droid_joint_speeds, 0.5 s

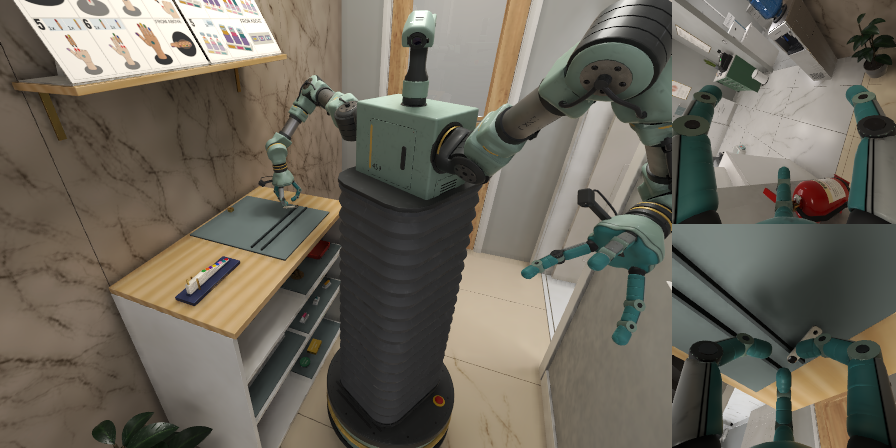R joints 66 113 -116 109 -105 55 -65, 95 -579 55, -8 9 -99, -73 -69 -1, 31, tips 0 -23 133, 20 11 132, -21 12 132. L joints 146 36 86 130 35 131 33, 249 523 393, 90 -13 -41, -26 -92 -30, 142, tips 0 82 147, 71 -41 147, -71 -41 147. Torso joints 499. Base. Camera 761 600 732, -53 -68 -51, -78 63 -1

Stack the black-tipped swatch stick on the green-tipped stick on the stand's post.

[0.04, -0.01, -0.15, -0.18, 0.27, -0.07, -0.20, 0.79, 0.000, 0.000, 0.000, 0.000, 0.000, 0.000, 0.000, 0.000, 0.000, 0.00, -0.01, -0.01, 0.00, -0.01, 0.01, 0.01, 0.00, 0.000, 0.000, 0.000, 0.000, 0.000, 0.000, 0.000, 0.000, 0.000, -0.006, 0.000, 0.000, 0.000]
